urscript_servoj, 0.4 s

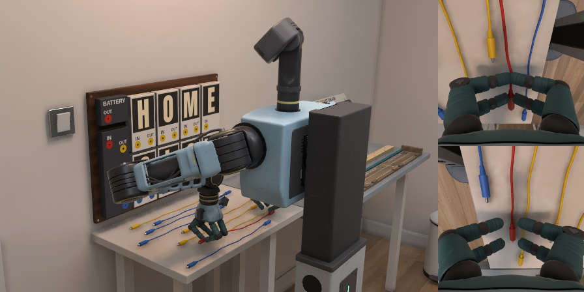R joints 56 84 -93 140 58 -70 62, 275 -272 19, 0 0 -100, 100 0 0, 18, tips 19 -17 109, 19 17 109, -19 18 109, -19 -17 109. L joints 68 34 -102 128 60 -83 98, 276 64 23, 0 0 -100, -100 1 0, 0, tips 19 4 107, 19 -5 106, -19 -10 107, -19 10 106. Torso joints 704. Base. Camera -662 1184 741, 60 -75 -27, -78 -63 1
servoj([0.9760, 1.4621, -1.6191, 2.4352, 1.0117, -1.2253, 1.0808]) # right
rq_move(213) # right
set_thumb([0.019, -0.017, 0.109]) # right
set_index([0.019, 0.017, 0.109]) # right
set_middle([-0.019, 0.018, 0.109]) # right
set_ring([-0.019, -0.017, 0.109]) # right
servoj([1.1825, 0.5886, -1.7814, 2.2366, 1.0497, -1.4519, 1.7063]) # left
rq_move(255) # left
set_thumb([0.019, 0.004, 0.107]) # left
set_index([0.019, -0.005, 0.106]) # left
set_middle([-0.019, -0.010, 0.107]) # left
set_ring([-0.019, 0.010, 0.106]) # left
set_torso([0.704])
set_base([0.000, 0.000, 0.0000])

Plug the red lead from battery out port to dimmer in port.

servoj([0.9845, 1.4688, -1.6080, 2.4454, 1.0296, -1.2386, 1.0769]) # right
rq_move(216) # right
set_middle([-0.019, 0.017, 0.109]) # right
rq_move(254) # left
set_thumb([0.019, -0.009, 0.095]) # left
set_index([0.019, 0.013, 0.088]) # left
set_middle([-0.019, 0.009, 0.088]) # left
set_ring([-0.019, -0.009, 0.088]) # left
